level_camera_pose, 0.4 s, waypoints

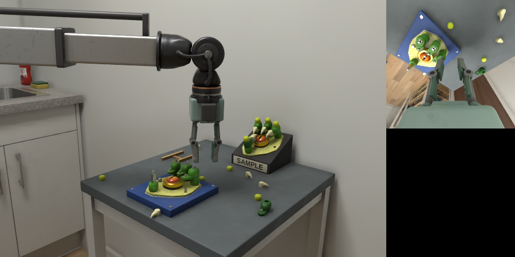R 30 270 755, 0 100 0, 100 0 9, 31. Base. Camera 366, 0 27 96, 100 -1 0
R508567439500600500600500509031 B500500500

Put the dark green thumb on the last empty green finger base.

R532573424500600500592500460031
